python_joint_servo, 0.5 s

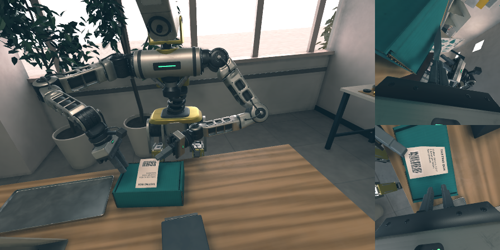R joints 80 51 -93 105 -86 67 -39, 427 -150 144, -1 32 -95, 100 2 -1, 20. L joints 24 38 -82 118 -56 -33 14, 357 -37 124, 69 -72 -13, 27 9 96, 0. Torso joints 468. Base. Camera 943 115 584, -88 -5 -48, -2 100 -6
right.servo_j([1.404, 0.886, -1.626, 1.837, -1.508, 1.162, -0.687])
right.gripper.move(0.020)
left.servo_j([0.412, 0.664, -1.423, 2.064, -0.982, -0.573, 0.239])
left.gripper.move(0.000)
torso.move(0.468)
base.move(0.000, 0.000, 0.000)

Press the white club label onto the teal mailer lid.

right.servo_j([1.392, 0.568, -1.719, 1.719, -1.669, 1.160, -0.429])
left.servo_j([0.353, 0.643, -1.425, 1.979, -1.144, -0.549, 0.361])
